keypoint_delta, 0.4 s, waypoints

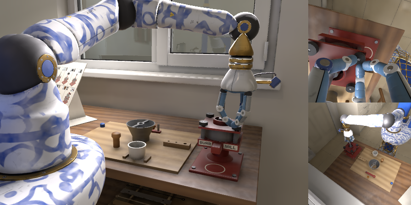R 225 213 668, 0 100 1, -64 1 -77, 10, tips 0 -14 144, 1 14 143, -9 7 144. Camera 352, 0 23 97, 100 0 0

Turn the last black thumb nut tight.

R502504501497500488504500509t500511494i492482490m514490490
